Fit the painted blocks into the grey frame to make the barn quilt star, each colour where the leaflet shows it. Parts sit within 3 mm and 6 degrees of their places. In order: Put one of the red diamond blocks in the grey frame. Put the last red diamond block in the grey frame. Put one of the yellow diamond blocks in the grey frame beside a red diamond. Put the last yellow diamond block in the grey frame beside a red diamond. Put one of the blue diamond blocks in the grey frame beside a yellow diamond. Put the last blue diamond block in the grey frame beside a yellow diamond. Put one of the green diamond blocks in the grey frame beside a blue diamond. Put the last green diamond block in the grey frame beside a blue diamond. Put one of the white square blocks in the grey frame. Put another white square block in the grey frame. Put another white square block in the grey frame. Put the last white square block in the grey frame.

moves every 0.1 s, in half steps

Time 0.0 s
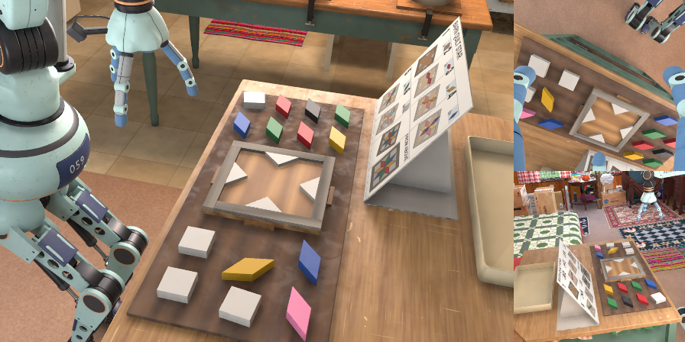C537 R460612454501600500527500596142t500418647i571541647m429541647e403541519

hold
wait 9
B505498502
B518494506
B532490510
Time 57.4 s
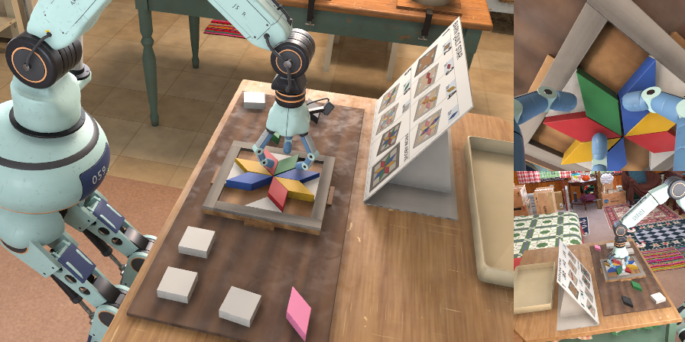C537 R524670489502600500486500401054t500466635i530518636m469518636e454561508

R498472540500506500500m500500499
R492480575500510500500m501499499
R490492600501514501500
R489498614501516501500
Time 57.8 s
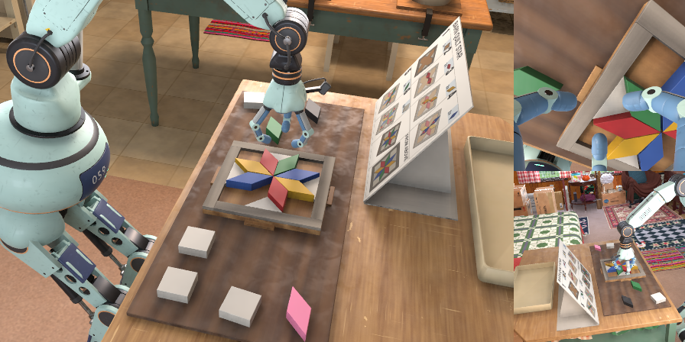C537 R523667507501600500478500403053t500466636i530518635m470518635e450557514

R489502614501516501500
R490508606501516501500
R491516580501514501500
R494526551501512501500
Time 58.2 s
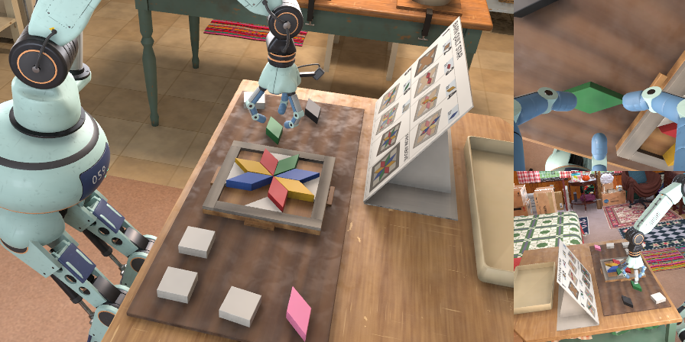C537 R520669527500600500467500406053t500466636i530518635m470517635e450556522

R497524524503508500500
hold
hold
R500500500500500500500
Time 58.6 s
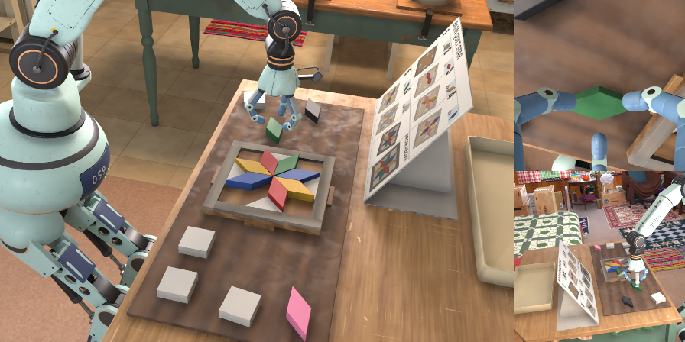C537 R520672529500600501464501407053t500466636i530518635m470517635e451557523

hold
hold
R501510499
R503522500
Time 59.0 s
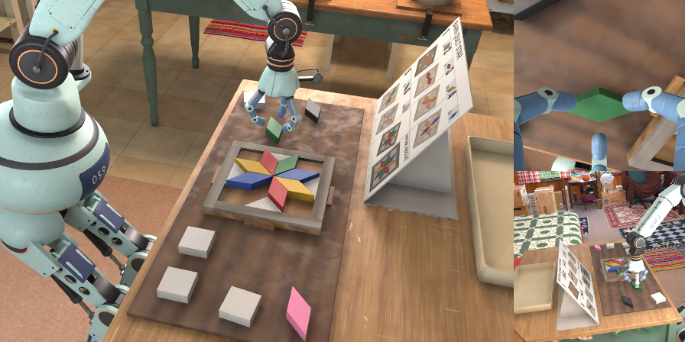C537 R520673529500600500464500407053t500466636i530518635m470517635e452557523

R501524501
R500518500
R500510500
R500504500
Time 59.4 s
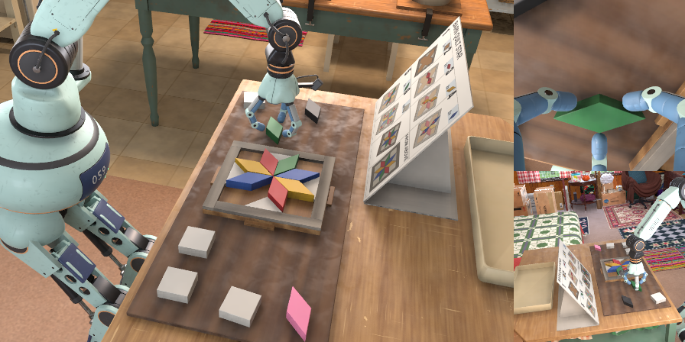C537 R521677529500600500464500407053t500466636i530518635m470517635e454559523

hold
hold
Rt500504497i495497497m505497497
Rt500505497
hold
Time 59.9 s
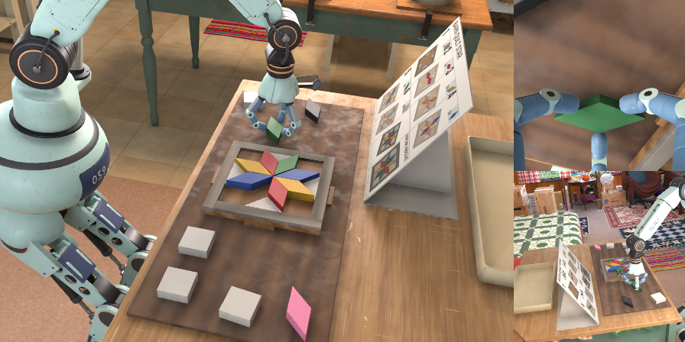C537 R521677529500600500464501407045t500469633i526515633m474515633e454559523

Ri497498499m504498499
Ri496497500m504497500
Rt500501500i496497500m504497500
Rt500498501i499500500m501500500
Rt500501500i496499498m504498498
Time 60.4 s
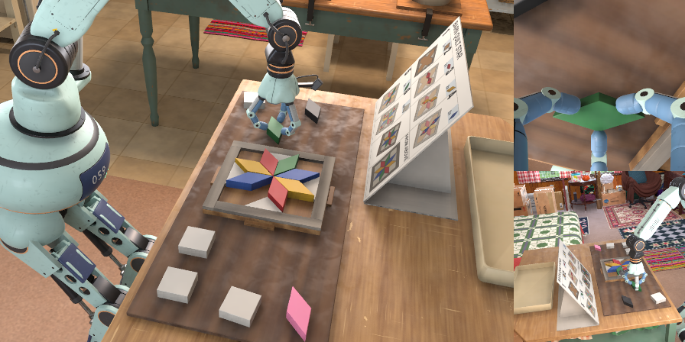C537 R521677529500600500464501407041t500470633i525513634m476514633e454559523

Rt500503499i493497496m507497496
hold
R500498500
R500478500
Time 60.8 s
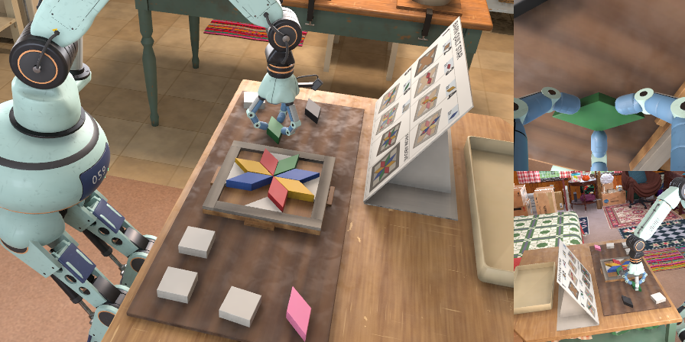C537 R521677529500600500464501407041t500470633i525512633m476513633e454559523

R500458494500502500500m507496497
R493448466500510500500i493499497
R488448433500520500500
R483466403500528500500
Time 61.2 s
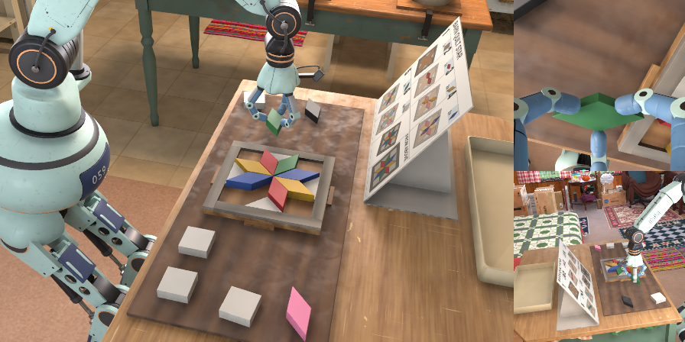C537 R519666522501600501457501410041t500470633i524512633m476513633e448554520

R479488387499534501500
R478498380499540501500t500503498i494499497
R478500380499542501500
R478500380499542501500m508497496
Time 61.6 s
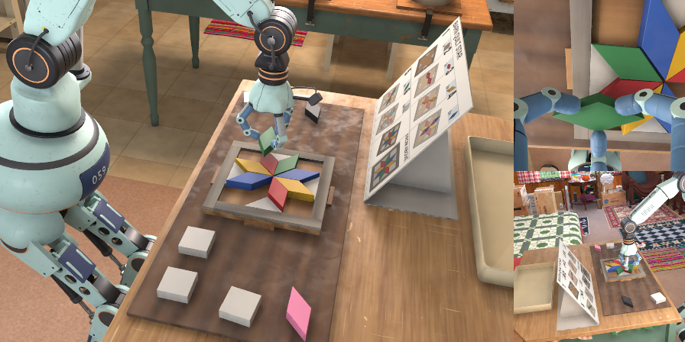C537 R515665499500600501436501423040t500470633i524513632m476513633e445553511

R478500383500542500500
R479502390497540500500
R481506401497536500500
R487512428499530501500
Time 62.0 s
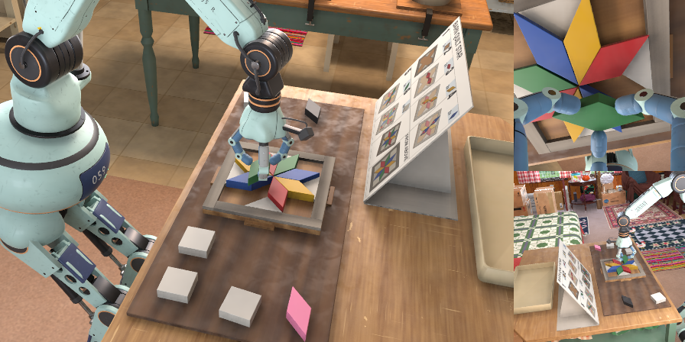C537 R511665471501600501414501449041t500470633i524513632m476513633e445555503

R493518456499524501500
R498512480
hold
hold
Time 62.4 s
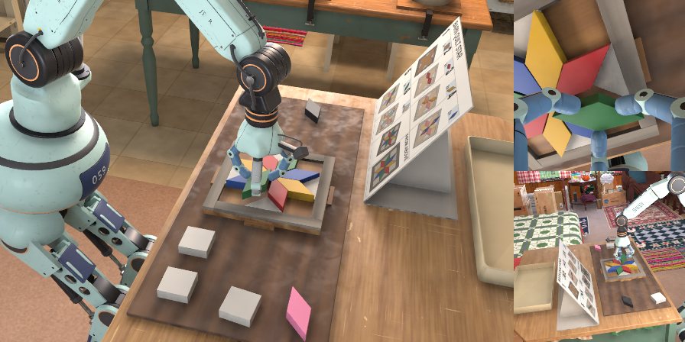C537 R510668465500600500409500459041t500470633i524513632m476513633e446557500

hold
hold
R504508502503500503500
R505516503507498505500
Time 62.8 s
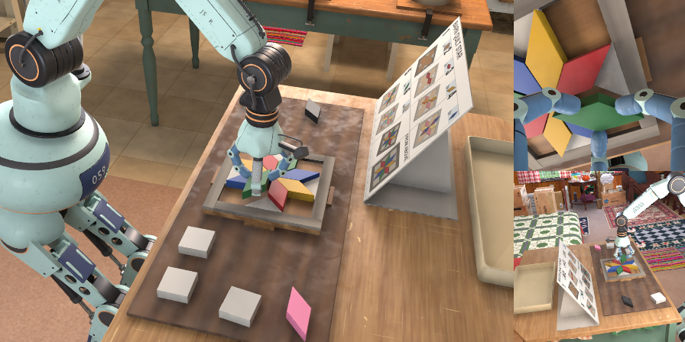C537 R510668466500600500409500459041t500470633i524513632m476513633e447557499

R507516505
R508512506501498501500
R505508506i494500498m508496495
R500506503
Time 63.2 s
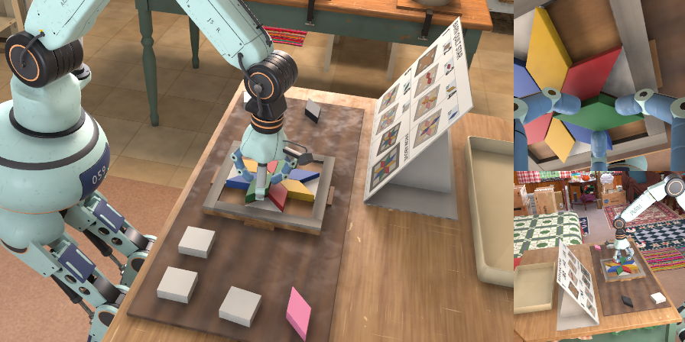C537 R511671467497600503410499457041t500470633i524513632m476514633e449560498

R499508501
R500508500
hold
R500502500
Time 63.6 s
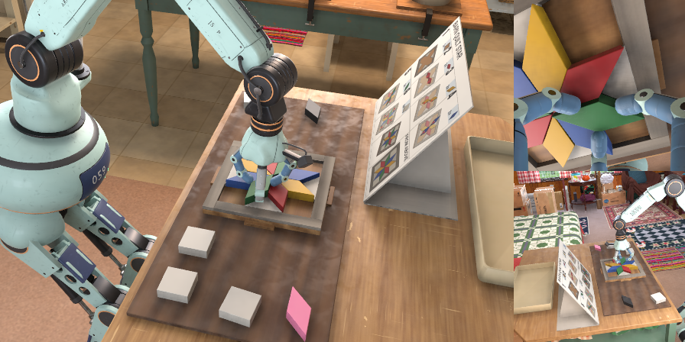C537 R511672467498600503410499457041t500470633i524513632m476514632e450560498

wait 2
Rt500502499i495500498m506497497
Rt500501500i498500500m502499499
Rt500499500i501501500m499501500
Rt500496500i503502500m497502500
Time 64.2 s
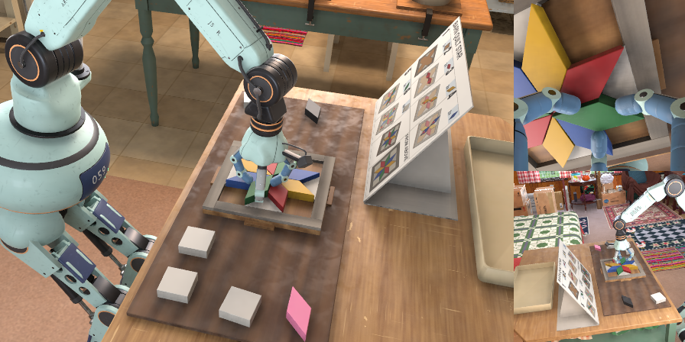C537 R511673467498600503410499457041t500470633i524513633m475514633e450560498

Rt500494503i505503501m495503502
Rt500491509i512507513m489507513
Rt500491511i511506512m490506512
R500502500t500491510i508505509
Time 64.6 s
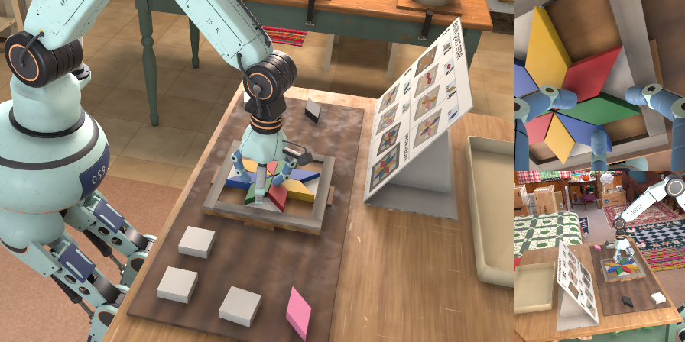C537 R511671467498600503410500457057t500465640i536520644m470517641e449560498

Rt500490507m490506507
Rt500490504m489507505
Rt500493501m489507505
Rt500493499m488508504
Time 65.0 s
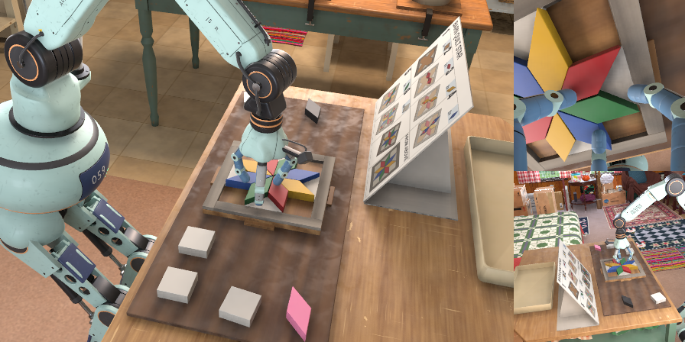C537 R511670467498600503410500457061t500463642i537521645m468518644e449559498

R499518501500500503500t500493499m487509504
Rt500495500m486509504
Rt500496501m485509504
Rt500497502m484510504
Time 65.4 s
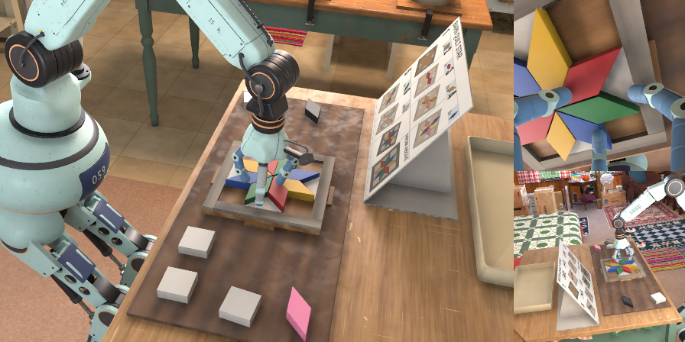C537 R511670467497600504410499457065t500459641i537521645m468518644e450560498

Rt500497503m483511504
R497514503t500497503m482511504
R496510501t500497503m481512503
R493494495t500497503
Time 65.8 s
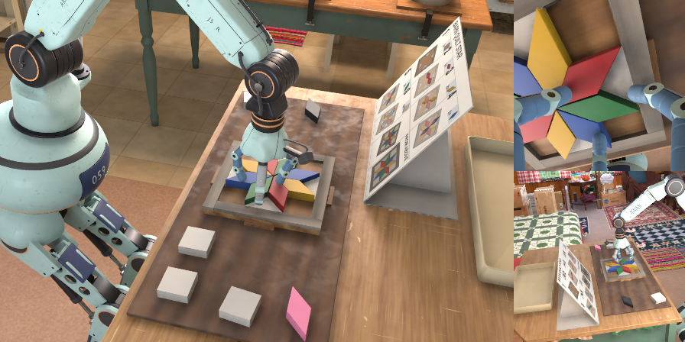C537 R511670467497600504410499457073t500458644i537521645m458525647e449560498

R484478485499498499500
R461472457499496496500m502499499
R437478430497494494500t500501500m511493498
R425488414497492494500m512492498
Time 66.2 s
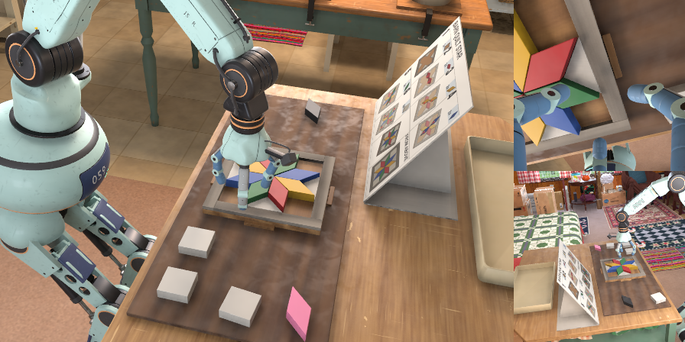C537 R501665455500600503411502454075t500456646i537521645m457526646e443556497

R421498409500492494500m509494499
R425504414500492494500
R432510421499492496500
R452522446499494496500
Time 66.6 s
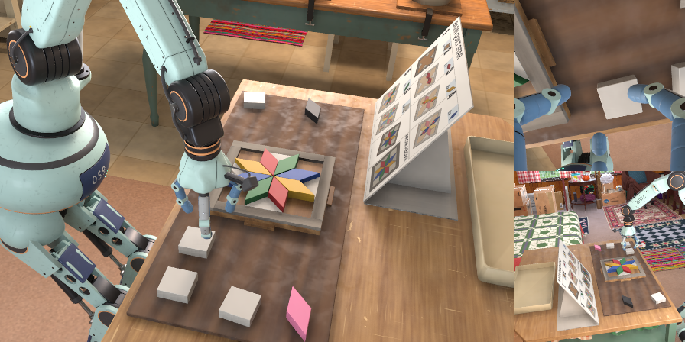C537 R487666439504600503414505449070t500457645i537521645m463522646e437555490

R473528470500496497500
R489518488
hold
R500500500497500500500
